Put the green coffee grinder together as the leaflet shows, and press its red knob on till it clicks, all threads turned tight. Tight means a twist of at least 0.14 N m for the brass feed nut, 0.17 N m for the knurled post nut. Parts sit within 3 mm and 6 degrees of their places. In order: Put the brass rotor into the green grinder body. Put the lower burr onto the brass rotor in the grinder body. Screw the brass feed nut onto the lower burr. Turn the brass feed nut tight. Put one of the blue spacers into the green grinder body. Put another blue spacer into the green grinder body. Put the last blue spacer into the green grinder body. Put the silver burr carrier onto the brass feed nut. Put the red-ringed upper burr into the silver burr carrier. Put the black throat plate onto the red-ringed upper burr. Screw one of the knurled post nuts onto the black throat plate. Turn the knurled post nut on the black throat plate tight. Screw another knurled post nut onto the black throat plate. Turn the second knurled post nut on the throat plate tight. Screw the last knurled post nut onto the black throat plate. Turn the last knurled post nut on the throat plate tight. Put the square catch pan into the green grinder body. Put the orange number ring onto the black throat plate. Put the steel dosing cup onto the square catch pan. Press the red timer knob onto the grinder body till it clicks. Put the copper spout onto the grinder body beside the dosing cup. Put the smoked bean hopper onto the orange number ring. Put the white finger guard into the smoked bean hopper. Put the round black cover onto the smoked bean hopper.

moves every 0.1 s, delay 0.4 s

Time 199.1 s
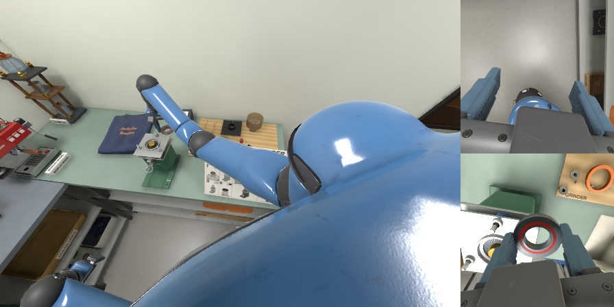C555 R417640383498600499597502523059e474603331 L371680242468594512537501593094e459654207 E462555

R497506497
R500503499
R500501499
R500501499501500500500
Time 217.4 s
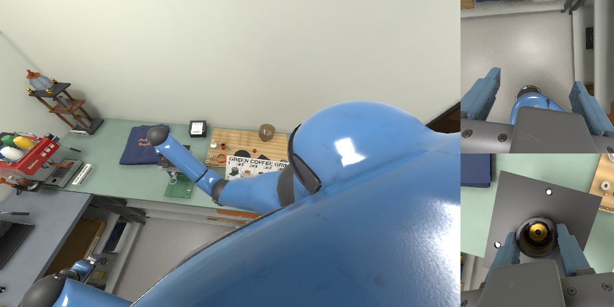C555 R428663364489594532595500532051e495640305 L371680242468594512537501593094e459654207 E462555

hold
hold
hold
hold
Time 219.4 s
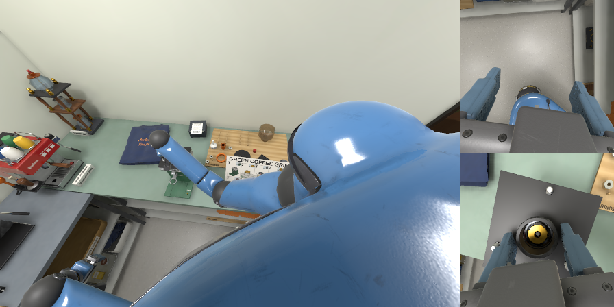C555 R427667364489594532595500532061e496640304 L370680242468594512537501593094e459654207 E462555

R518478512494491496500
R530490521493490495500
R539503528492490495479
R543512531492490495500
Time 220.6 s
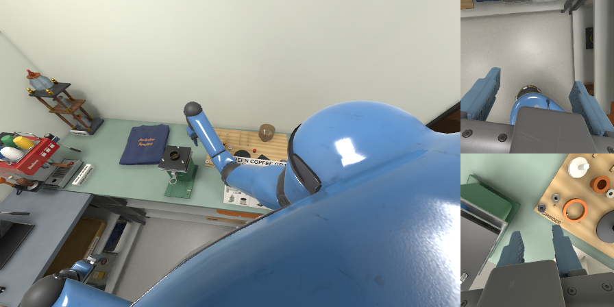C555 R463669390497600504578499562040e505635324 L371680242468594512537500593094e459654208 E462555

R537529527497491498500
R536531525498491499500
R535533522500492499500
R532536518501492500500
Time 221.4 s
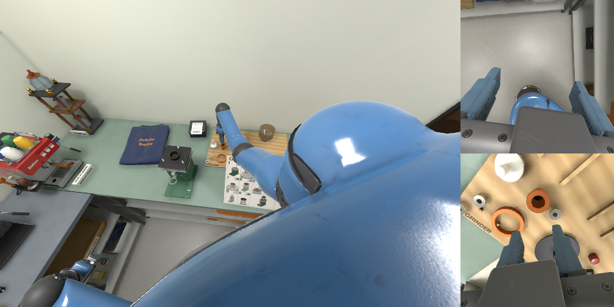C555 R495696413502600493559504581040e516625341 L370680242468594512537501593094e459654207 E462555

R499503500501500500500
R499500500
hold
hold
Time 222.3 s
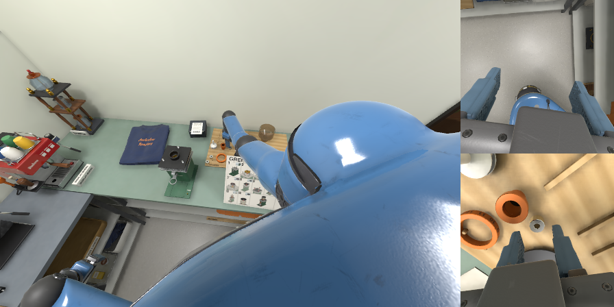C555 R499706415503600495555503584040e517621345 L370680242468594512537501593094e458654207 E462555

hold
R500503500e500502500 L500502500
R500505500e500505500 L500505500
R500505500e500505500 L500505500
hold
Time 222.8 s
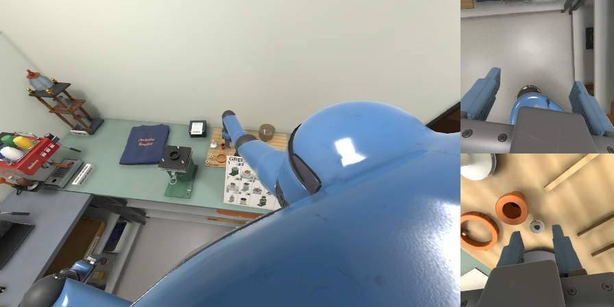C555 R499707415503600495555503584040e517621345 L370680242468594512537501593094e459654207 E462555

hold
hold
hold
R501506499501500501500
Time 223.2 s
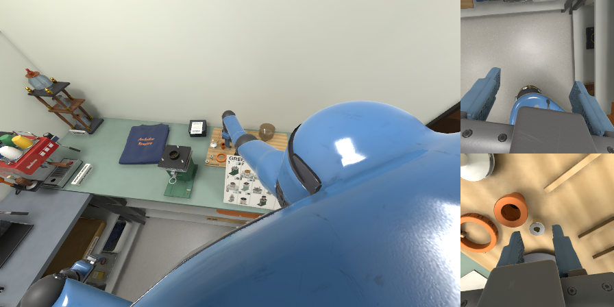C555 R499707415503600495555503584040e517621346 L370680242468594512537501593094e459654207 E462555

R501513499503500502500
R501517498503500502500
R501516498503500501500
R501512498
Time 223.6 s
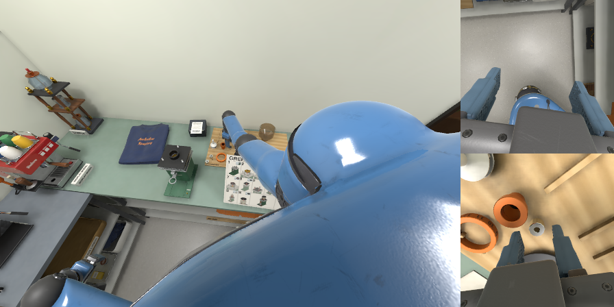C555 R499708415502600496555502584040e517621345 L370680243468594512537501593094e458654208 E462555

R500507498
R499503500
R500501500
hold
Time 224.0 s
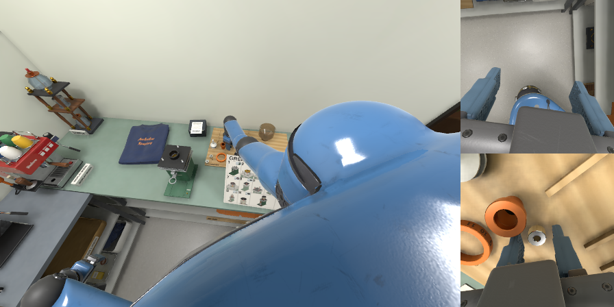C555 R500715414500600499555500584040e518622344 L370680242468594512537501593094e458654207 E462555

R500499500500500501474
hold
hold
R500500500
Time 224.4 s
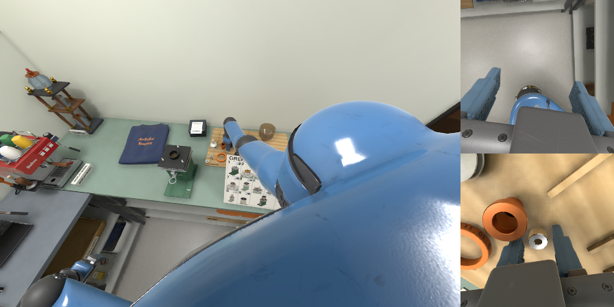C555 R500715414500600500555500584040e518621345 L370680242468594512537501593094e459654207 E462555

hold
hold
hold
hold
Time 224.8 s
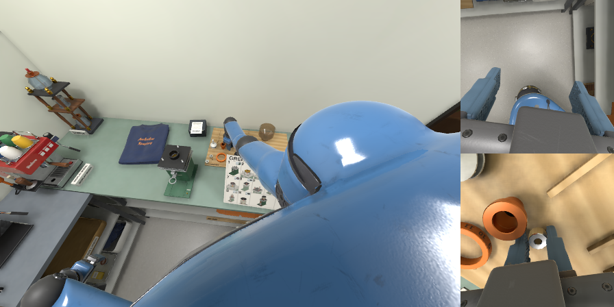C555 R500715414499600500555501584023e518622345 L370680242468594512537501593094e458654207 E462555

R500498500e500500498 L500497500
R500491500e500494498 L500491500e500492500
R500484500e500485499 L500485500e500484500
R501483499e500482500 L500484499e501482500
R501488499e500487500 L501489499e501487500
Re500495500
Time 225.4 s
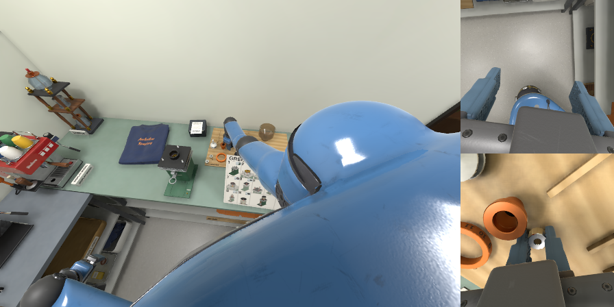C555 R500715414499600500554501584023e518622344 L370680242468594512537501593094e458654207 E462555

hold
hold
hold
hold
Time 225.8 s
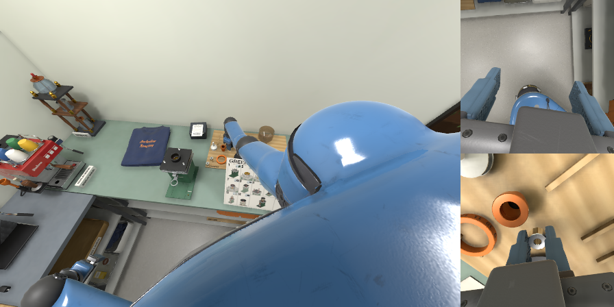C555 R500715414499600500554501584023e518622345 L371680243468594512537500593094e458654208 E462555

R496490495499496499500
R491479490498492499500
R483470486497488499500
R474463484497485499500
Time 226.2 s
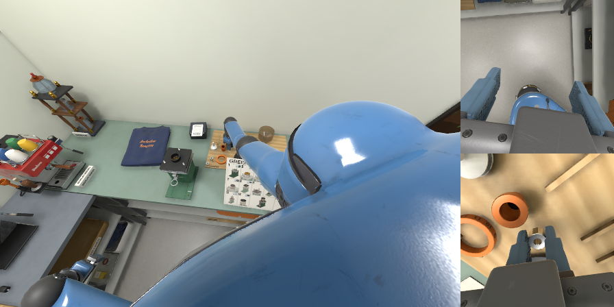C555 R500715414499600500554501584023e518622344 L371680242468594512537501593094e459654207 E462555

R468462483497484500500
R465465483498484500500
R463467484499484501500
R462468484500484501500
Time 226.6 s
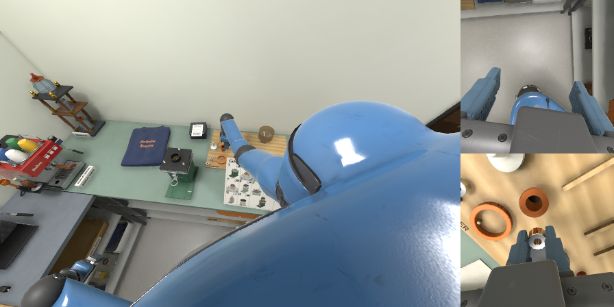C555 R492703409501600497539503592023e516630336 L370680242468594512537501593094e458654207 E462555

R461469484501484501500
R461470482501485501500
R460472481501485502500
R460474480501485502500
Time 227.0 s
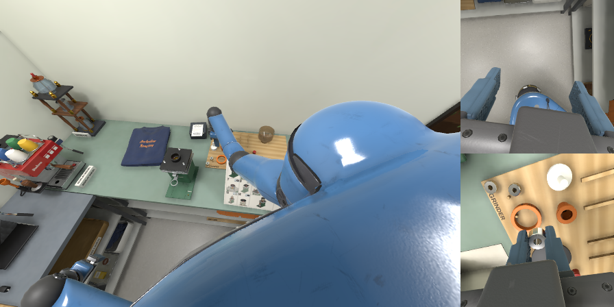C555 R476688402502600496515504599023e510631332 L371680242468594512537501593094e459654207 E462555

R460476478501485501500
R460478477502485500500
R459479475502486500500
R460481473501486501500
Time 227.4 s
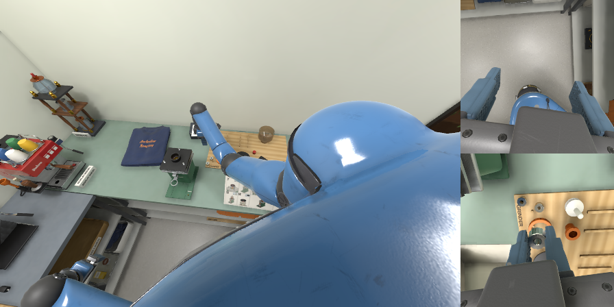C555 R458675393500600498492502600023e502630329 L371680242468594512537501593094e459654207 E462555

R461485471500486500500
R461487469500486500500
R462489467500486500500
R463492466499487500500
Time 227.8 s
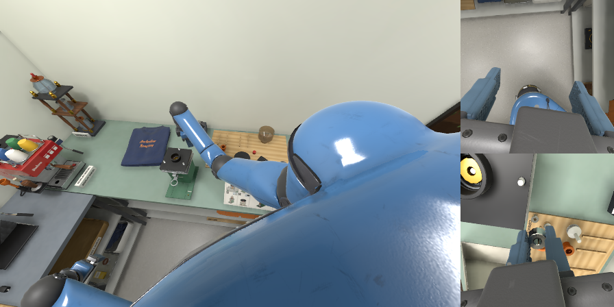C555 R440666382500600501469499595023e493628324 L371680242468594512537501593094e459654207 E462555

R464499467499487500500
R468506470500487500500
R479510481500490501500
R491510492500495501500
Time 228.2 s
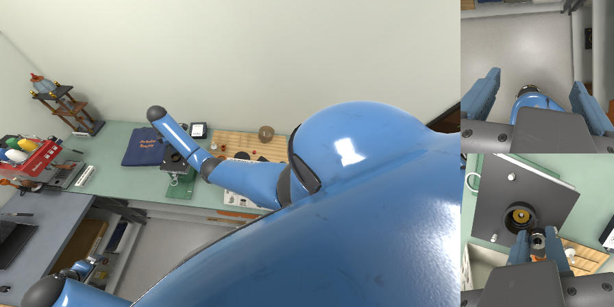C555 R423661367500600501450500587023e483625319 L371680242468594512537501593094e459654207 E462555

R498508498500498501500
R500505500
R500502500 L500499500
R500501499500500500500
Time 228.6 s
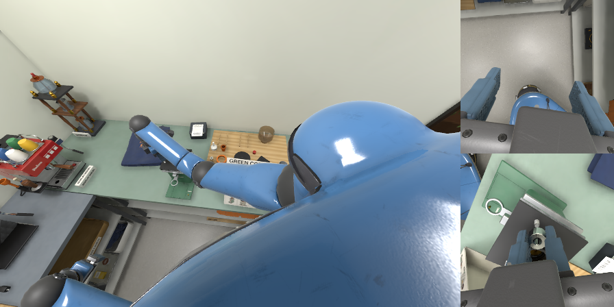C555 R414665359500600501438500578023e479624315 L371680243468594512537500593094e459654208 E462555

hold
hold
hold
hold
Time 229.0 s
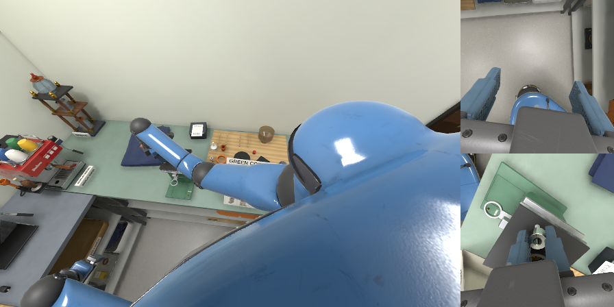C555 R413667358500600501437499578023e479624315 L370680242468594512537501593094e458654207 E462555

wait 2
R500501500
R500502500
R500504500
R501505500
R501505500
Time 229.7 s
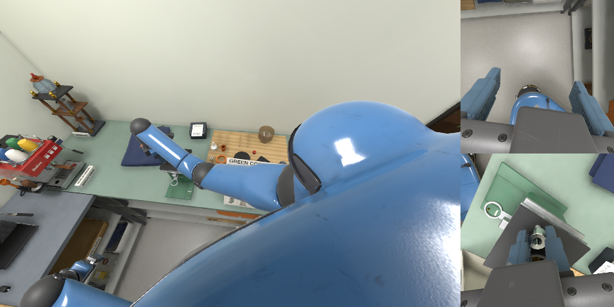C555 R413667358500600501437499578023e479624315 L370680242468594512537501593094e458654207 E462555

R500504500500499500500
R500504500
R500504500
R500504500
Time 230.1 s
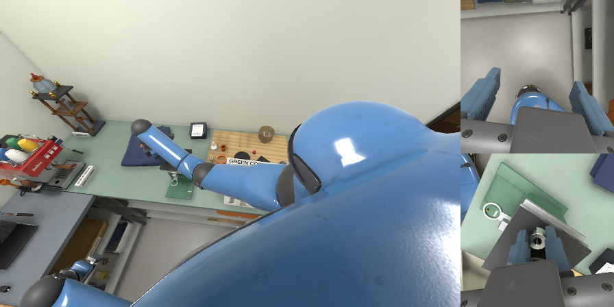C555 R414669358500600501437499578023e479624314 L370680242468594512537501593094e458654207 E462555

R500504500
hold
hold
hold
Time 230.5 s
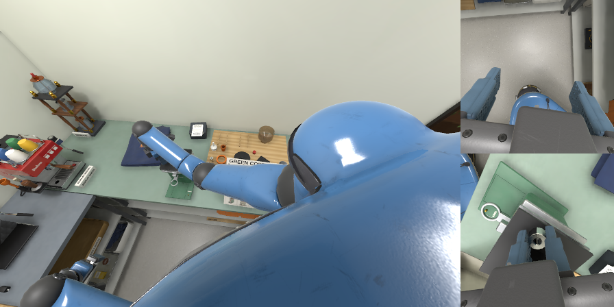C555 R414671358500600501437499577023e479625314 L370680242468594512537501593094e458654208 E462555

R500501499500523500500
R500502499500546500500
R500502499500553500500
R500502499500554500500
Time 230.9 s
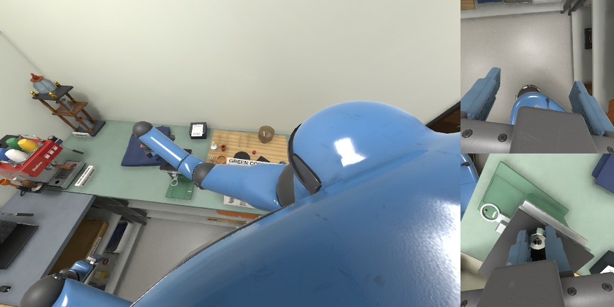C555 R413671359500600500437500577023e479624315 L370680242468594512537501593094e458654208 E462555

R500502499500554500500
R500502499500554501500
R500502499500555501500
R500502499500555500500
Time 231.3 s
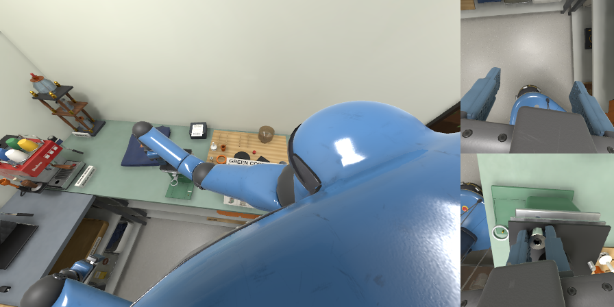C555 R413671358500600500506499600023e479624315 L370680242468594512537501593094e458654208 E462555

R500502499499554500500
R500502499499554500500
R500502499500554500500
R500502499500554500500
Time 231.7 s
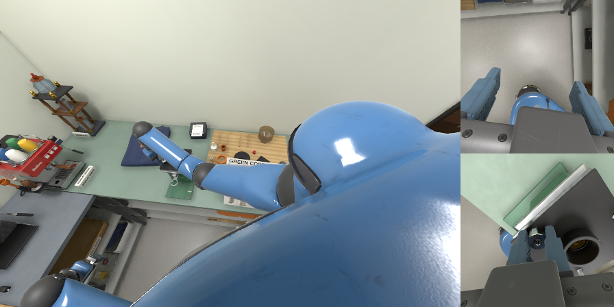C555 R413671358500600501578499563023e479624315 L370680242468594512537501593094e458654208 E462555

R500502499500554500500
R500502499500554501500
R500502499500554501500
R500502499499554500500 L500500500
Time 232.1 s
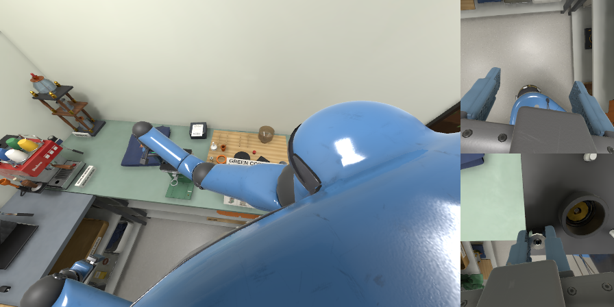C555 R413672358501600500599499486023e479624315 L370680242468594512537501593094e458654208 E462555

R500502499499554500500
R500502499500554501500
R500502499500555500500
R500502499500551500500
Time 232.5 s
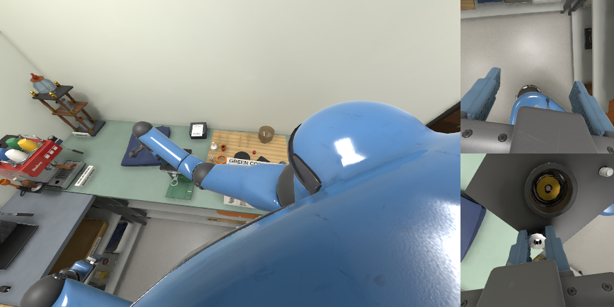C555 R413672358500600500557500418023e479624315 L370680242468594512537501593094e458654208 E462555

R500502499500531500500
R500502499500511500500
hold
hold
